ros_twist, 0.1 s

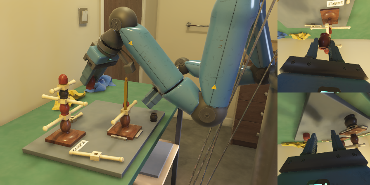R 380 -142 66, 54 46 -71, -64 76 0, 42. L 471 190 248, 56 -17 -81, 30 95 1, 33. Base. Camera 66 898 480, 31 -90 -32, -94 -34 4

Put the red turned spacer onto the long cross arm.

right_twist: {linear: {x: 0.000, y: 0.000, z: 0.000}, angular: {x: 0.00, y: 0.00, z: 0.00}}
right_gripper: {position: 0.042}
left_twist: {linear: {x: -0.077, y: -0.156, z: 0.054}, angular: {x: -0.02, y: -0.02, z: 0.67}}
left_gripper: {position: 0.000}
cmd_vel: {linear: {x: 0.000, y: 0.000}, angular: {z: 0.00}}
